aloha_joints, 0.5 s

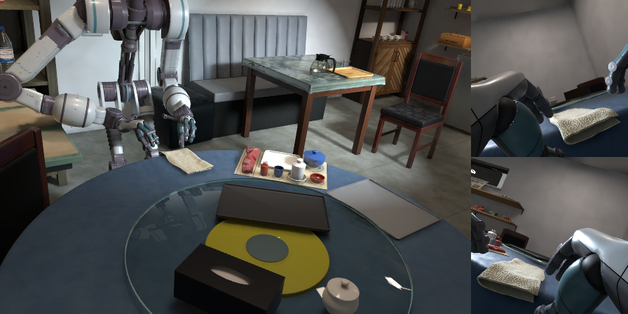R joints 38 53 -81 126 -69 -57 115, 461 -51 28, 65 38 -66, 69 8 72, 55, tips 21 20 153, 30 96 155, 5 96 155. L joints -17 9 -7 124 -34 5 52, 447 115 17, 72 -34 -60, -66 -6 -75, 56, tips 21 -20 153, 30 -96 155, 6 -96 155. Torso joints 483. Base. Camera 2048 -608 794, -76 48 -43, 49 86 9
[-0.290, 0.153, -0.117, 2.168, -0.602, 0.086, 0.912, 0.47, 0.021, -0.020, 0.153, 0.030, -0.096, 0.155, 0.006, -0.096, 0.155, 0.667, 0.930, -1.422, 2.204, -1.209, -1.003, 2.013, 0.46, 0.021, 0.020, 0.153, 0.030, 0.096, 0.155, 0.005, 0.096, 0.155, 0.483, 0.000, 0.000, 0.000]

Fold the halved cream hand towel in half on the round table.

[-0.271, 0.152, -0.117, 2.129, -0.586, 0.123, 0.921, 0.47, 0.022, -0.020, 0.153, 0.030, -0.097, 0.154, 0.006, -0.096, 0.155, 0.667, 0.900, -1.419, 2.182, -1.204, -1.000, 2.001, 0.47, 0.022, 0.021, 0.153, 0.030, 0.096, 0.155, 0.005, 0.096, 0.155, 0.483, 0.000, 0.000, 0.000]
